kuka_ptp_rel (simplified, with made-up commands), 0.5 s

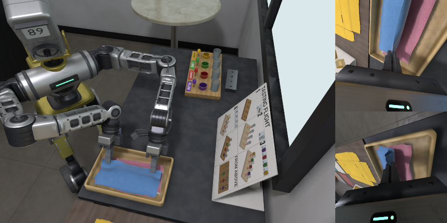R joints 103 0 -103 91 -96 99 -131, 434 2 844, 32 -38 -87, -56 67 -49, 2. L joints 94 39 -96 85 96 -57 85, 574 120 845, 32 -38 -87, -56 67 -50, 2. Torso joints 271. Base. Camera 968 -123 1665, -54 42 -73, 60 80 1

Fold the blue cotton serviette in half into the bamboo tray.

R: PTP_REL {A1 -1.66, A2 -6.68, A3 -2.54, A4 -1.77, A5 -1.36, A6 1.61, A7 5.05}
R: GRIP(4.8)
L: PTP_REL {A1 -3.33, A2 7.24, A3 -0.22, A4 7.30, A5 -2.89, A6 6.55, A7 0.04}
L: GRIP(0.0)
